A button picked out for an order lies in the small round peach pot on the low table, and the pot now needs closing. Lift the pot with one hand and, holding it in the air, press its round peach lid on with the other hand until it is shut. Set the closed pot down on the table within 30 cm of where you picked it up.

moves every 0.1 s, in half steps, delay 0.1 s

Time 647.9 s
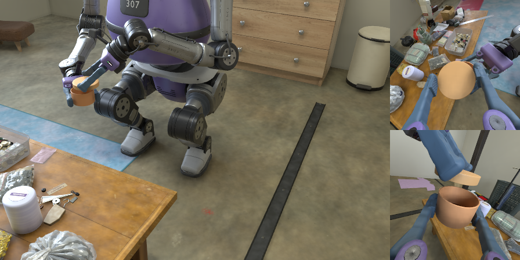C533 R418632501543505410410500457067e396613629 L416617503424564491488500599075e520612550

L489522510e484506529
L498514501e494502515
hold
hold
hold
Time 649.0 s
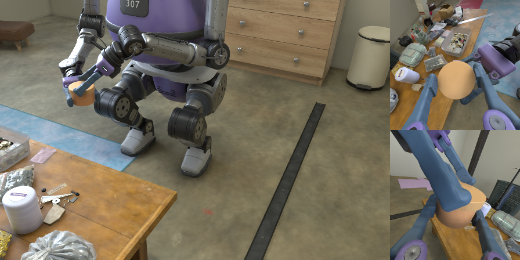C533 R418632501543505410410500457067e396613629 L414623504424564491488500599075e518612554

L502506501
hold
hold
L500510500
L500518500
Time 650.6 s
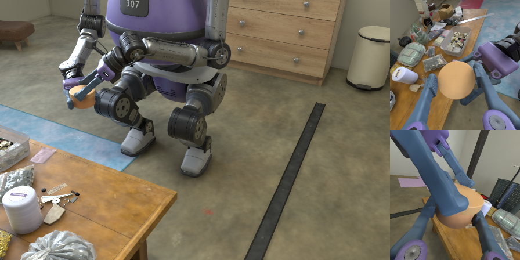C533 R417634501543505410410500457067e396613629 L414625504423563491488500599075e518613555

L500492500
L500496500
hold
hold
L500510500
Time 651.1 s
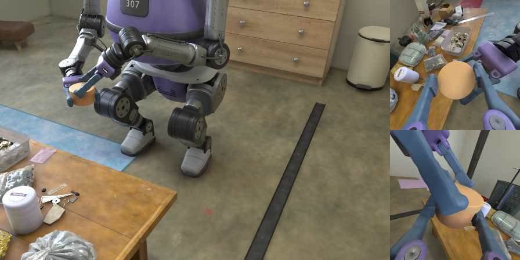C533 R418632501543505410410500457067e396613629 L414623504424564491488500599075e518612555

L500522500
L500528500
L502532501
L502536501e510500501
L502538499
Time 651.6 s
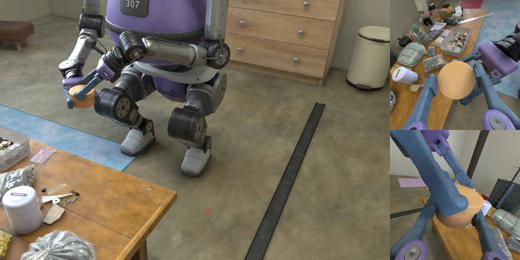C533 R417635502543506410410500457067e396613629 L414626505423563491488500599075e519613555

L504536499
L504532499
L504526499
L504520499
L502506499
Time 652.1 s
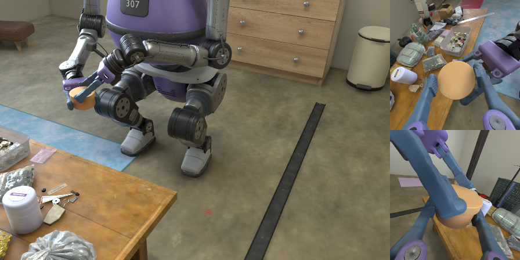C533 R417635502543507410410501457067e396613629 L414627505423563491488500599075e519613555

L502494501
L502486501
L501486502
L499490502
hold
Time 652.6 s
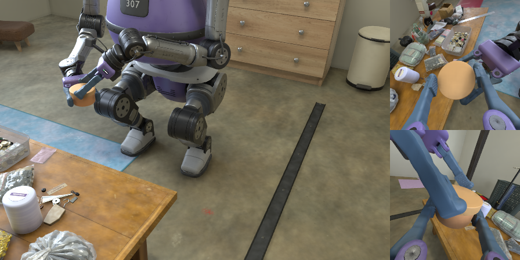C533 R418632501543505410410500457067e395613630 L414624504424564490488501599075e518612555

hold
R500500500500500500500
hold
hold
hold
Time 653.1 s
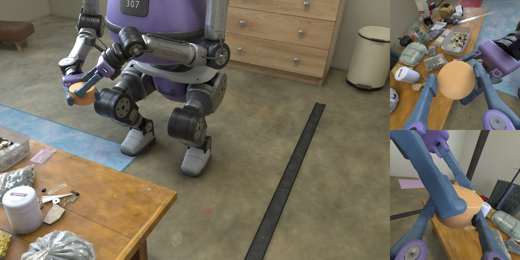C533 R418631501543505410410500457067e395613630 L414624504424564490488501599075e518612554

R500500500
hold
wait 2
R500500500500500500528
hold
R501500498
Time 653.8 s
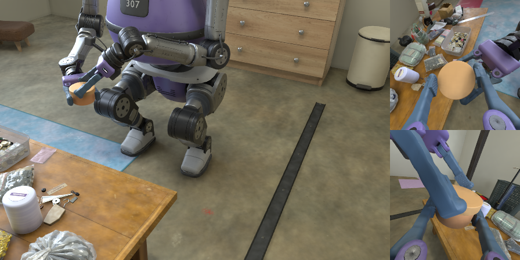C533 R418631502543506410410500457067e394613630 L414624504424564491488500599075e518612554

hold
hold
hold
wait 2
R492504514
R484508531 L501500496
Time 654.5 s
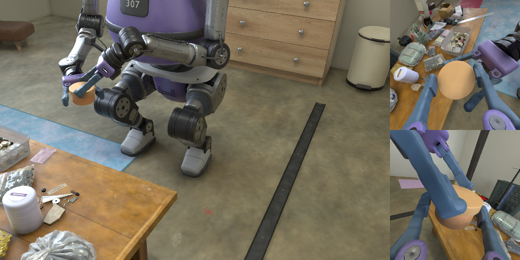C533 R417631502543505410410500457095e395613631 L414624505424564491488500599075e518612554

R474508551 L507498481500498500500
R465502565 L516500461500494500500
R456502575 L525510436500492500500
R449500578 L532526415500490500500
R449500571 L530550415499488502500
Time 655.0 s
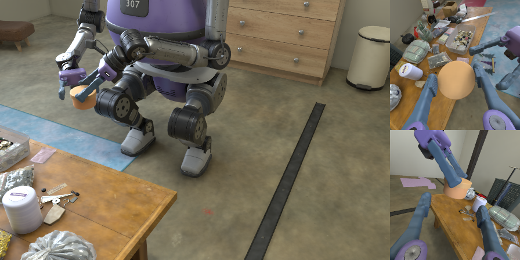C533 R408633518543506410410500457095e392610647 L418625494425564488484500599075e519611549

R451500562 L524570424498486501500
R464500544498500499500 L519586435498486499500e503496488
R476500529 L517594442498486499500e497496487
R488500513 L514598452498488499500
L510600461498490499500
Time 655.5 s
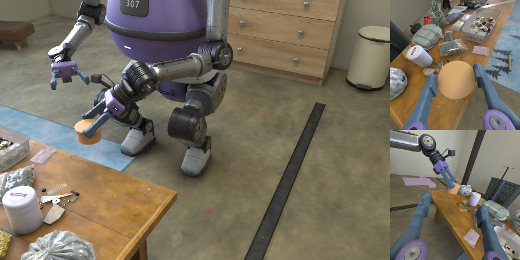C533 R398632531543505410410500457095e391607656 L424647474426564478472500596075e519610545

L507600473498492499500
L505596483
L502576494
L500550500
L499532502
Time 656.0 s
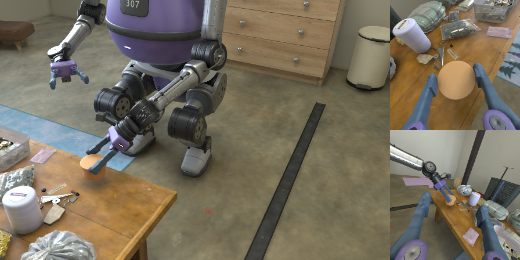C533 R398632531543505410410500457095e391607656 L426670469427563474468501595075e513609542

L500522500
L500512500
L500504500
hold
hold
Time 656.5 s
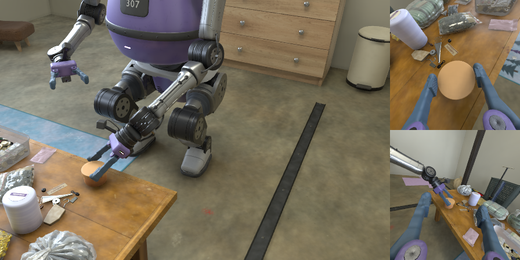C533 R398632531543505410410500457095e391607656 L426674469427564474468501595075e512608541

L501502502502500501521
hold
hold
hold
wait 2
L507484504500502500500
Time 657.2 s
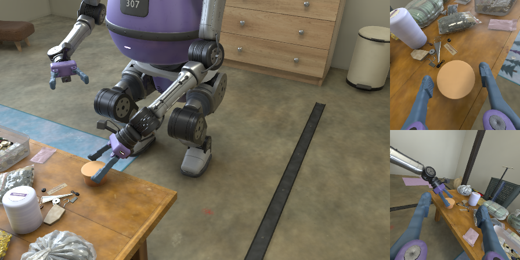C533 R398632531543505410410500457095e391607656 L426674469427564475468501595096e512608541

L520464509500504500500
L538444520500506500500e562510522
L552432532500508500500
L559432542500508500500
L559438544500508500500
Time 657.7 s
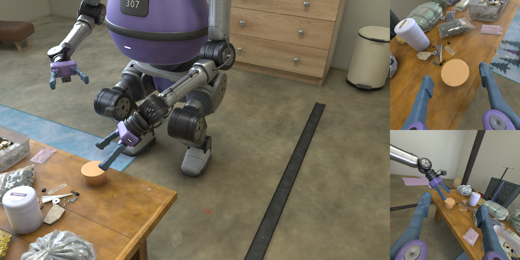C533 R398632531543505410410500457095e391607656 L435661474426564478472501596096e528611548

L546452537500508500500
L531470524
L515486512
hold
hold
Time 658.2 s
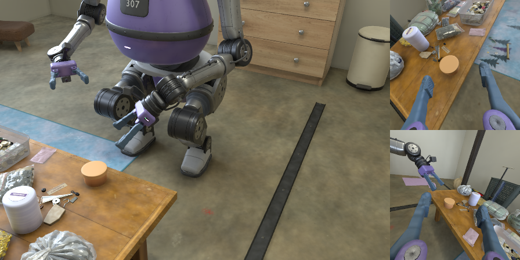C533 R398632531543505410410500457095e391607656 L445652482426564481476501597096e537610553

hold
hold
hold
hold
hold
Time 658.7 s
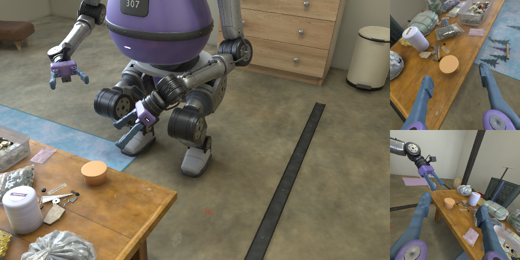C533 R398632531543505410410500457095e391607656 L445652481426564481476501597096e537610553

hold
hold
hold
hold
hold
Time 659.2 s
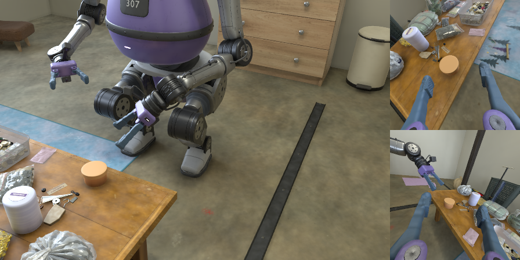C533 R398632531543505410410500457095e391607656 L444652481426564481476501597096e537610553

done
